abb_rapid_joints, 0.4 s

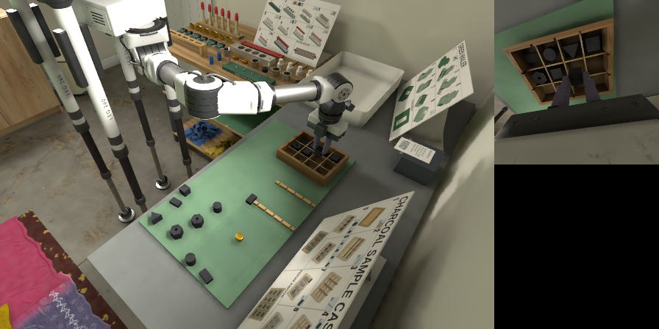R joints 26 97 -96 81 -82 85 -26, 815 149 888, 0 0 -100, 99 -16 0, 25. Torso joints 612. Base. Camera 995 -563 1526, -38 58 -72, 82 56 2
MoveAbsJ [25.7,97.3,-95.7,80.9,-82.1,85.5,-26.0], vmax, fine, tool0;
g_MoveTo 24.6;
Set_torso [611.8];
Set_base [0.0,0.0,0.0];

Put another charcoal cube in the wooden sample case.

MoveAbsJ [25.7,96.5,-96.4,81.1,-82.8,84.6,-26.0], vmax, fine, tool0;
g_MoveTo 23.0;
Set_base [-0.1,0.1,0.0];
